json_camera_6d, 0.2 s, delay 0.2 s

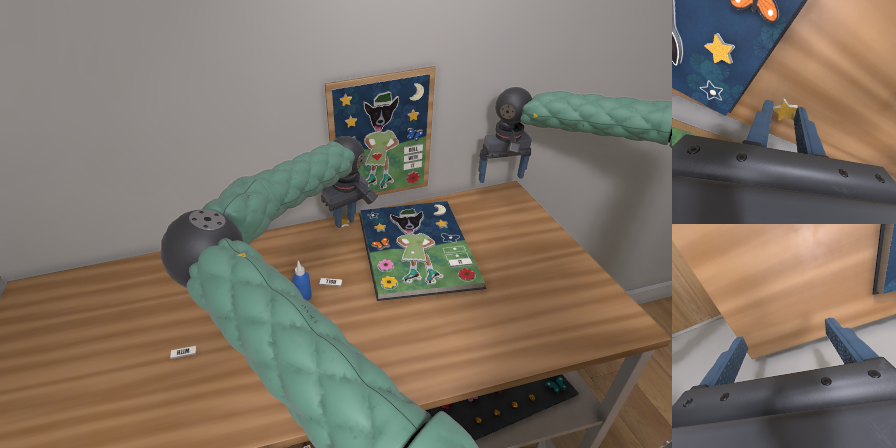R 457 -134 1318, 7 78 63, -99 11 -3, 99. L 22 -12 1247, 0 71 71, -86 36 -36, 28. Base. Camera 835, -7 -78 -63
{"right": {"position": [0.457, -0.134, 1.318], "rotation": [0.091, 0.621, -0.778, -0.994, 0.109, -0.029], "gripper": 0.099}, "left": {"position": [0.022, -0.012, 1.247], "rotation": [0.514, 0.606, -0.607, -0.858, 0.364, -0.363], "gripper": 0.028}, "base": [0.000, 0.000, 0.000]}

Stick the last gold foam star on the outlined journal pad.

{"right": {"position": [0.458, -0.134, 1.318], "rotation": [0.091, 0.622, -0.777, -0.994, 0.109, -0.029], "gripper": 0.099}, "left": {"position": [0.096, -0.049, 1.291], "rotation": [0.415, 0.648, -0.638, -0.909, 0.308, -0.280], "gripper": 0.023}, "base": [0.000, 0.000, 0.000]}
